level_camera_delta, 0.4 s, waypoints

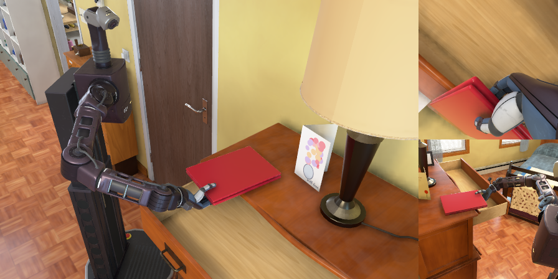R 15 779 850, 78 -18 60, 14 98 11, 28, tips 13 20 104, 17 61 105, 4 61 105, -10 62 102, -23 63 91. Camera 1998, 0 56 83, 100 0 0

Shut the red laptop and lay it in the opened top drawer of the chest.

R508501506500500500502t500498501i501500500m500499500r500500500l500500500
